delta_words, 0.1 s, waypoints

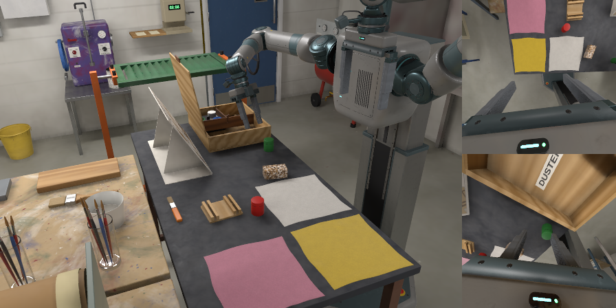R 72 668 1528, 26 92 -29, 75 -1 66, 64. L 331 350 952, 0 100 0, -45 0 89, 128. Base. Camera 791, -2 47 88, 100 4 0

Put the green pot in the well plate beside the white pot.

R right 31 down 11 near 12 tipnear 1 ccw 11 tipright 1 L right 0 tipaway 0 B500500500
